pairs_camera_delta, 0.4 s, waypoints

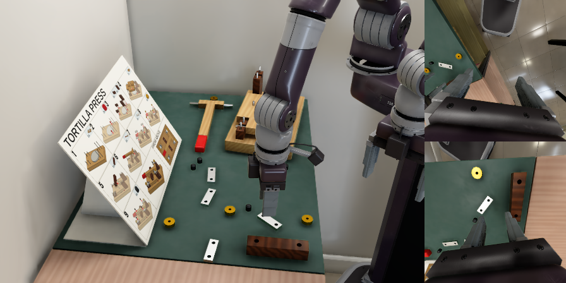R 119 131 975, 0 83 56, 2 56 -83, 43. L 346 75 863, 1 83 56, 73 38 -57, 94. Base. Camera 1602, -1 -83 -56

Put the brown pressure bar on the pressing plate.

R: position x=+19 y=+54 z=-38 rotation rx=-0.3 ry=+7.2 rz=+4.6 | L: position x=+0 y=+0 z=+0 rotation rx=+0.0 ry=+0.0 rz=+0.1 | base forward=+0 left=+0 turn_left=+0.0
